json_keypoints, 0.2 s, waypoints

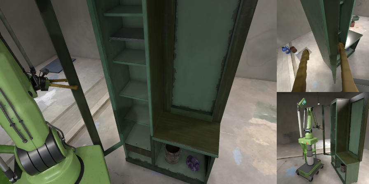R 534 -133 1076, 23 -85 -48, -97 -26 0, 96. Camera -437 -227 1639, 75 -25 -61, -38 -92 -9
{"arm": {"points": [507.0, -31.4, 1133.5, 590.3, -118.4, 1076.4, 478.2, -148.4, 1076.5]}}

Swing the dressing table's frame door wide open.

{"arm": {"points": [548.4, -25.6, 1133.3, 630.9, -113.4, 1076.2, 518.6, -142.4, 1076.3]}}
